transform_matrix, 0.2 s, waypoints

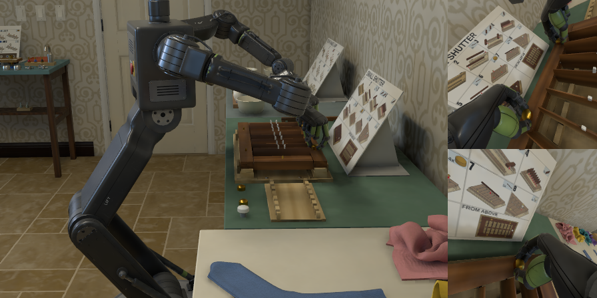R 481 -137 70, 2 -2 -100, 63 -77 2, 17, tips 15 30 124, 24 61 125, 7 62 125, -10 43 56, -22 42 51. L 549 111 70, 1 -1 -100, -64 77 -1, 15, tips 16 -29 125, 24 -63 126, 5 -57 124, -10 -43 56, -22 -42 51. Base. Camera -209 -1700 588, 23 93 -30, 97 -25 -2
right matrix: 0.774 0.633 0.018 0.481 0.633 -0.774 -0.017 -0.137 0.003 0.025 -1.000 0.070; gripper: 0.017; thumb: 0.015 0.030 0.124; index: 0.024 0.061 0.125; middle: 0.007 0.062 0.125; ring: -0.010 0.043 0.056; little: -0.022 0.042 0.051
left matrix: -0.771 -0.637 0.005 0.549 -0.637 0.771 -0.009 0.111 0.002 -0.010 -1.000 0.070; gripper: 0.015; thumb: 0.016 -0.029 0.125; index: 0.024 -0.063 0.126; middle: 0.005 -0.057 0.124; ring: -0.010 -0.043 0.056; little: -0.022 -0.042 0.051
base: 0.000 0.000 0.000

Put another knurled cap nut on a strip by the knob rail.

right matrix: 0.880 0.474 0.014 0.482 0.474 -0.880 -0.019 -0.138 0.003 0.023 -1.000 0.070; gripper: 0.002; thumb: 0.018 0.046 0.119; index: 0.022 0.053 0.122; middle: 0.006 0.055 0.122; ring: -0.010 0.042 0.056; little: -0.021 0.041 0.051
left matrix: -0.883 -0.470 0.002 0.549 -0.470 0.883 -0.010 0.110 0.003 -0.010 -1.000 0.070; gripper: 0.000; thumb: 0.017 -0.048 0.119; index: 0.022 -0.052 0.123; middle: 0.005 -0.049 0.120; little: -0.021 -0.041 0.051
